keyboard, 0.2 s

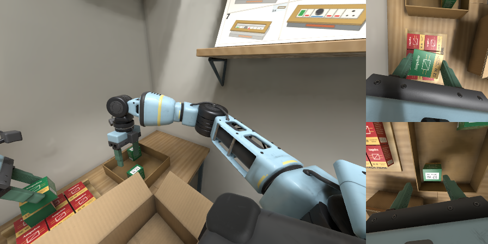R -216 341 376, -2 99 -13, 37 13 92, 71. L -401 310 219, 27 91 33, 74 2 -67, 62. Base. Camera 478, 0 44 90, 100 0 0

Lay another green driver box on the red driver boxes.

R> d5 f10 w2 i2 e5 l4 L> a7 f10 w30 k4 q5 j2 x8
